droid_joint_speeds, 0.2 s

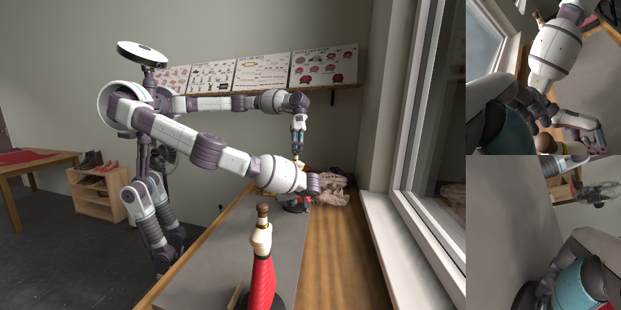R joints 79 24 -94 43 -40 83 11, 763 -92 853, 22 63 -74, -94 34 1, 0, tips 20 49 152, 26 65 155, 9 55 85. L joints 99 19 -89 63 117 -67 -53, 796 -57 1139, 0 2 -100, 3 100 2, 41, tips 21 -26 153, 34 -88 155, 8 -88 154. Torso joints 554. Base. Camera 639 -1113 1378, -14 96 -25, 99 14 -4

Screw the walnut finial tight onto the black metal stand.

[0.00, -0.01, 0.00, -0.02, 0.00, 0.01, 0.00, 1.00, 0.000, 0.000, 0.000, 0.000, 0.000, 0.000, 0.000, 0.000, 0.000, 0.27, 0.26, -0.47, 0.64, -0.52, 0.89, 1.75, 0.66, 0.000, -0.010, 0.005, 0.000, 0.000, 0.000, 0.005, -0.004, 0.000, -0.001, 0.000, 0.000, 0.00]
